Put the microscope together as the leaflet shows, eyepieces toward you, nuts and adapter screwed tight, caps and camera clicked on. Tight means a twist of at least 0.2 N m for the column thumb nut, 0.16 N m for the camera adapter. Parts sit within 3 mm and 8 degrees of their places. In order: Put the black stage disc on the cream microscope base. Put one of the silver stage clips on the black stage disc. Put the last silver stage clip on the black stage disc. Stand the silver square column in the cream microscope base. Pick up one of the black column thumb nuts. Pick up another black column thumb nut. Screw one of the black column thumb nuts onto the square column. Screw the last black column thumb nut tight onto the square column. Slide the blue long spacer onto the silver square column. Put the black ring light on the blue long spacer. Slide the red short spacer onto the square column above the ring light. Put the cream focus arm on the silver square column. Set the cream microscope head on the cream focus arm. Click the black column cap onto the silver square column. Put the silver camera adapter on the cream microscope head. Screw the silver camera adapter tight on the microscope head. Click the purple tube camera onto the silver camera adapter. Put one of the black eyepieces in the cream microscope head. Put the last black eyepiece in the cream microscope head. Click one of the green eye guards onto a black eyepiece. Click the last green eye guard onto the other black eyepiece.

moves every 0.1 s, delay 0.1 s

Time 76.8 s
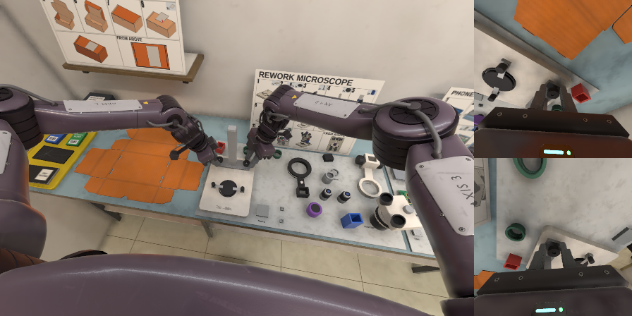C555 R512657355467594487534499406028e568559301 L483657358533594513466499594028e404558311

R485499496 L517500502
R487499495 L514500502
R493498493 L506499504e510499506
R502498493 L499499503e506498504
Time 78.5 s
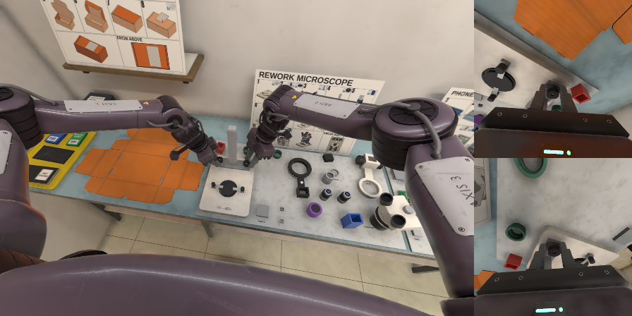C555 R513657355467594488533500406028e568559301 L482657357533594513466499594028e405558311

R485499495 L515499503
R491499494 L509500504
R499498493 L502500504
R508499496 L493499501
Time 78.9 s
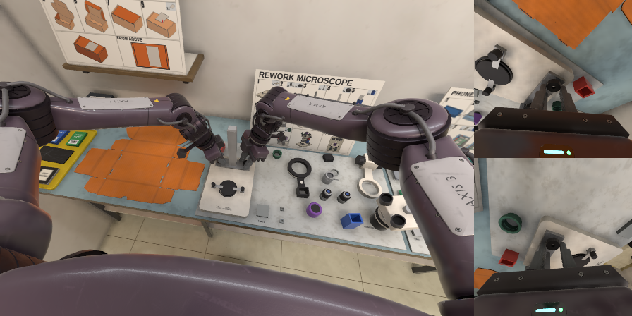C555 R507657352467594488534500406027e566560301 L488657360533594513466499594027e409558313

R513499500 L488499497
R517500501 L484499496
R516500502 L484499496
R511500503 L491499495
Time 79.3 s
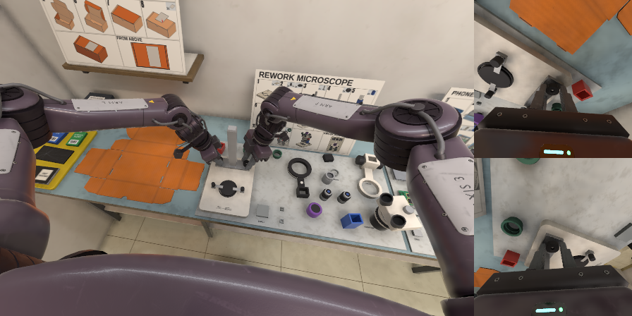C555 R510657353466593489534501406028e569559301 L484657358534593512467500594028e406558311

R503500504 L498499495
R494499501 L507499497e507498505
R488499497e489499502 L513499501
R485499496 L517499503
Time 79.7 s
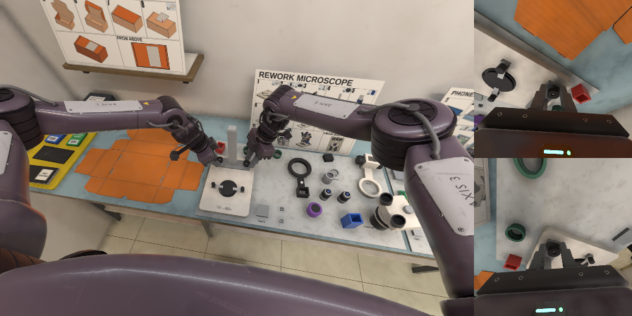C555 R513657355467594487534499406028e568559301 L483657357533594513466499594028e405557311

R487499495 L516499503
R490498493 L509499504
R498498493 L502499504
R508499496 L493499501
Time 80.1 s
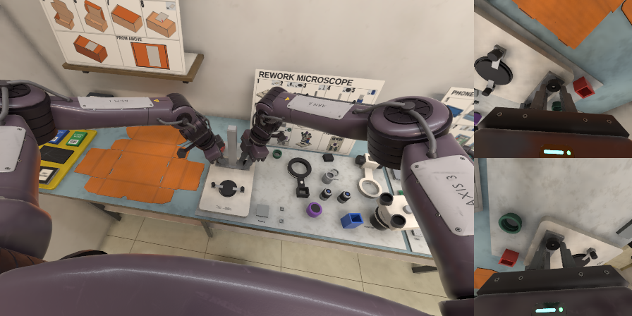C555 R507657352467594488534500406027e566559301 L488657360533594513466499594027e409558314

R513499500 L487499498
R517500502 L484499497
R517500502 L485499496
R510500503 L491499495
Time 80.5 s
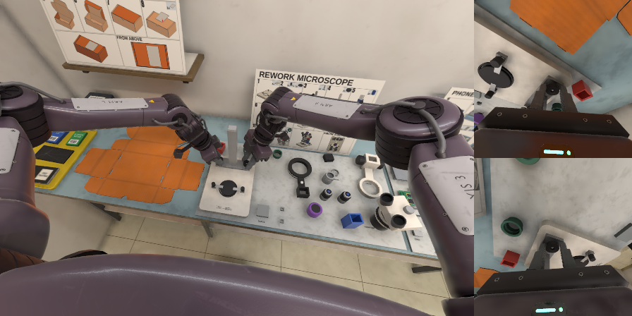C555 R511657353466593489534501406028e569558301 L484657358534593512467500594028e406558312

R503500503 L498499495
R494499500 L507499497
R489499496 L513499501
R485499495 L517499503
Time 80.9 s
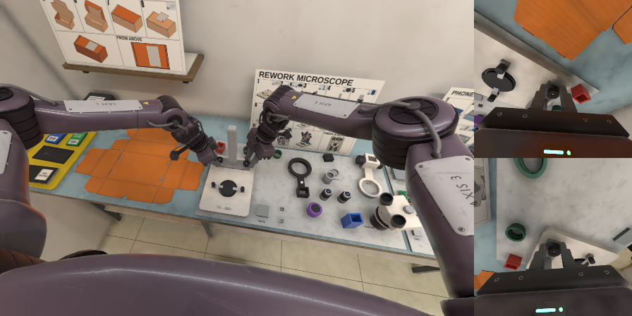C555 R512657355467594488534499406028e568559301 L483657357533594513466499594028e405558311

R485499495 L515500503
R492499493 L509500503
R498498493 L501499504
R507499497 L493499501
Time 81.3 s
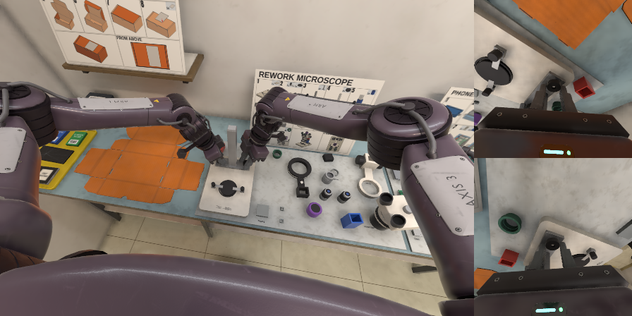C555 R507657352467594488534500406027e566559301 L488657359533594513466499594027e409558313

R513499500 L488499497
R517499502 L484499496e491496495
R517500502 L485499497
R510499503 L491499495
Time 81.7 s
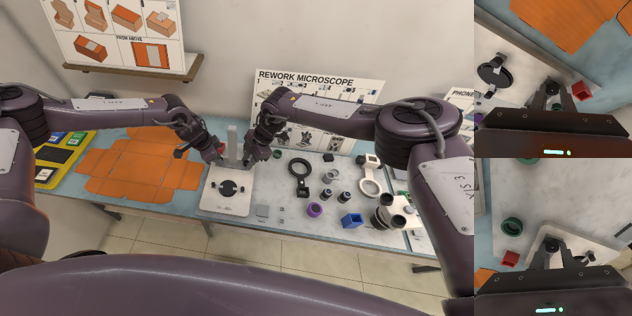C555 R511657353466593488534501406028e569558301 L485657358534593512467500594028e406557312

R503499504 L498499495
R494500500 L507499497500500500500
R488500497 L512499501
R485499496 L516499503
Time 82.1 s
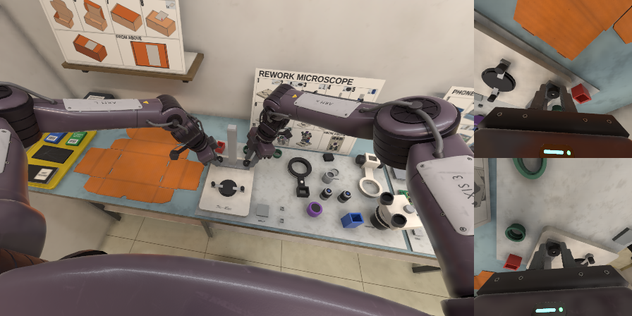C555 R512657355467594488534499406028e568558302 L483657358533594513466499594028e405557311

R486499495 L516500503
R491499493 L510499504
R499499493 L502499504
R508499496 L493499501
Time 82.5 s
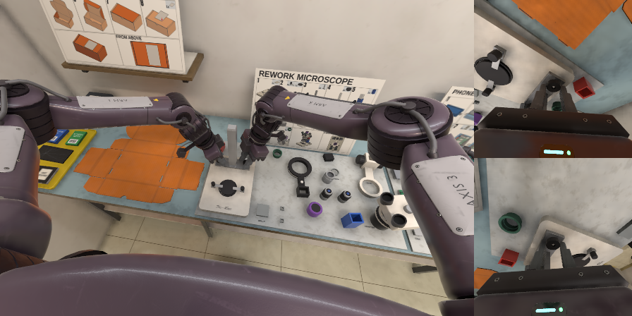C555 R507657352467594488534500406027e566559301 L488657360533593512466500594027e409557313

R512499500 L488499499
R511499499 L490499499
hold
hold
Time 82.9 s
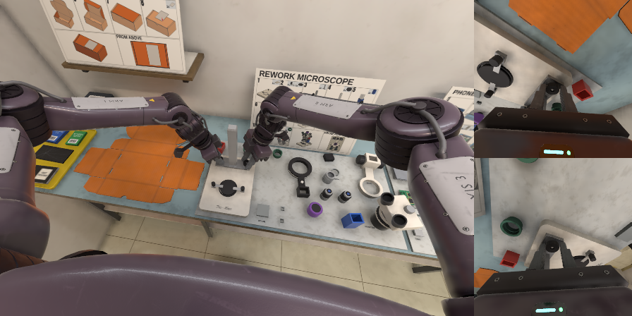C555 R510657353466593489533501406028e569559301 L486657359534593511467501594028e407557312

R502499496
L497499501
hold
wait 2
R508499498 L491499499
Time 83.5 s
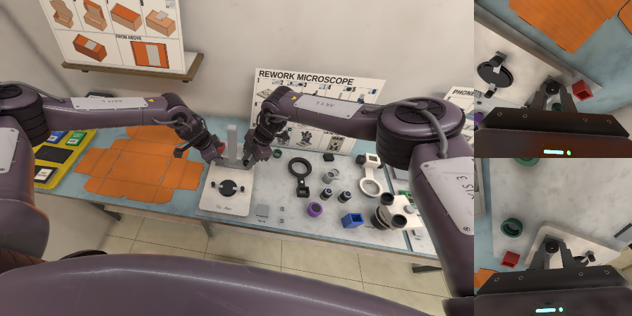C555 R510657353466593489533501406028e569559301 L485657359534593511467500594028e407557312

R512500501 L486499497
R510500503 L490499495
R503500504 L499499495
R495499501 L508499497
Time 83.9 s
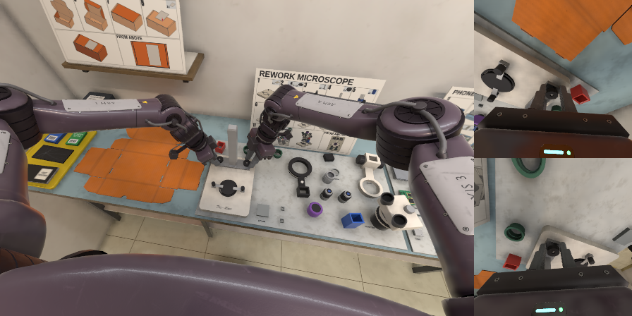C555 R513657355467594488533500406027e570559301 L482657357534593512466500594027e404557310

R489499497 L513500502e514499509
R485499495 L517500503
R485499495 L515499503
R491498494 L509499503
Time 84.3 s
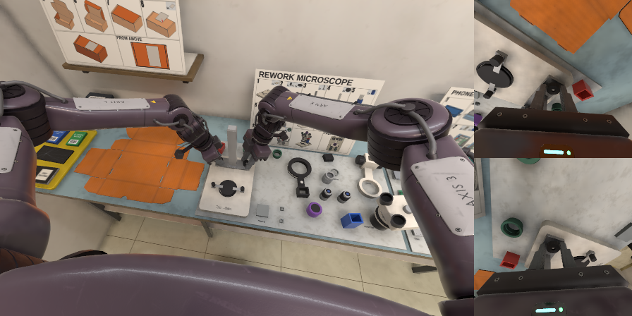C555 R509658354467594487534499406028e566559302 L486657359533594513466499594028e407557313

R498498493 L501499505
R508499496 L493499501
R513500500 L487499498
R518500501 L483499497
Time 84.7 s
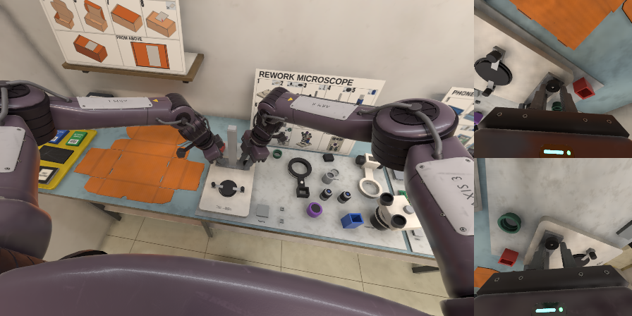C555 R508657352466593488534501406028e568559301 L487657359534593511467501594028e409558313

R516500502 L485499496
R511500503 L490499496
R502499504 L499499495
R494499501 L507499497
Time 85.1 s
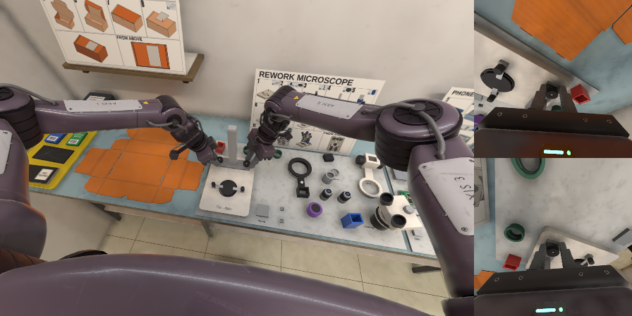C555 R513657355466593488533500406027e569559301 L482657358534593512466500594027e404557311

R488499497 L513499501
R484499496 L516499502
R486499495 L516499503
R491498494 L510500505
